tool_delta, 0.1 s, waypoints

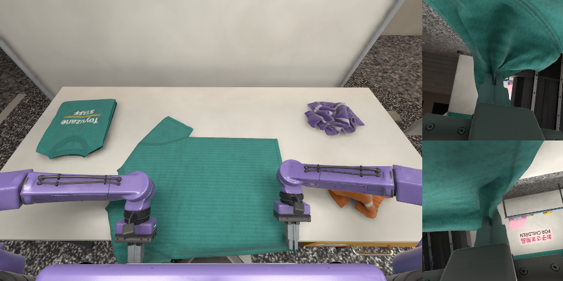R 246 638 70, -1 54 -84, 100 -1 -1, 5. L -202 597 11, -1 54 -84, 100 0 -2, 4. Base. Head 0 54. Camera 1474, 0 81 58, 100 0 0

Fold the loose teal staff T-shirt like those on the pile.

R502499488500501500501 L498500461500500500496 B500500500 E495499
